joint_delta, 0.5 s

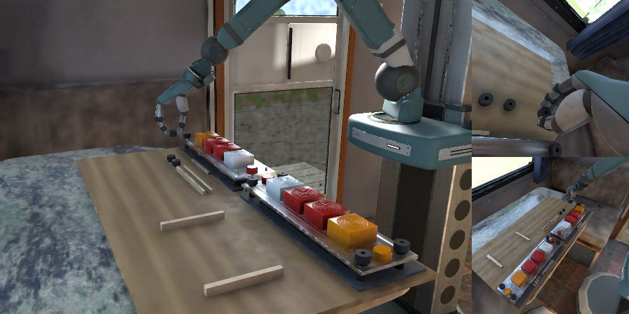R joints 25 28 103 11 0, 608 -240 402, 1 0 -100, 90 -43 0, 14, tips 15 30 125, 24 60 126, 6 59 126. Torso joints 488. Base. Camera 941 862 681, -41 -86 -30, -90 43 0

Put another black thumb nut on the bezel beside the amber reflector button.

R579397659448500486t501507498i499496498m500497498 B500500500
